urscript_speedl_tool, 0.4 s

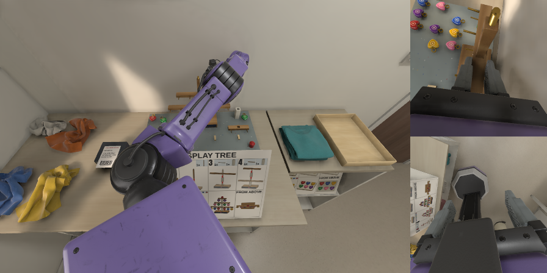R 377 317 -44, 0 100 0, 54 0 -84, 94. L -2 492 679, -71 71 -4, -5 1 100, 25. Base. Head 57 52. Camera 709, 0 78 62, 100 0 0

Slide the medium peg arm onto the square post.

speedl(in_tool([0.000, 0.000, 0.000, 0.00, 0.00, 0.00]), a=5) # right
rq_move(0) # right
speedl(in_tool([-0.003, -0.001, 0.002, 0.01, 0.01, 0.01]), a=5) # left
rq_move(150) # left
set_base([0.000, 0.000, 0.000])
set_head([0.00, 0.00])
